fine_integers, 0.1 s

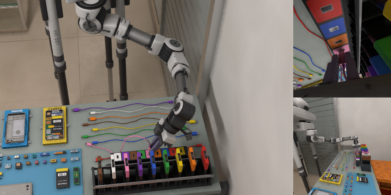R 786 90 99, 5 -56 -83, 97 -18 18, 15. Base. Camera 1721 -283 1624, -60 22 -77, 31 95 3
78605,9037,9936,20504,16110,-4396,1470,0,0,0

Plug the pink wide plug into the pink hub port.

78609,9034,9435,20495,16107,-4383,0,12,10,3
